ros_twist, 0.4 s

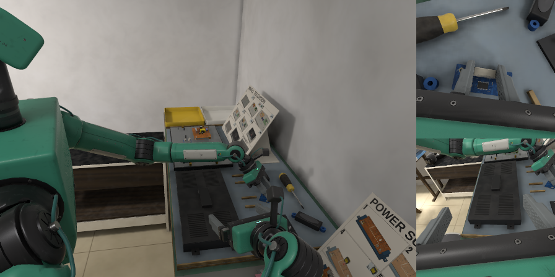R 483 -208 243, 8 94 -34, 100 -9 -1, 110. L 802 47 27, 47 -52 -71, -75 -67 -1, 33. Base. Camera 202 -616 684, 40 80 -45, 90 -43 3

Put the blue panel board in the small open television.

right_twist: {linear: {x: 0.000, y: 0.000, z: 0.000}, angular: {x: 0.00, y: 0.00, z: 0.00}}
right_gripper: {position: 0.110}
left_twist: {linear: {x: 0.000, y: 0.008, z: 0.120}, angular: {x: 0.00, y: 0.00, z: 0.00}}
left_gripper: {position: 0.000}
cmd_vel: {linear: {x: 0.000, y: 0.000}, angular: {z: 0.000}}
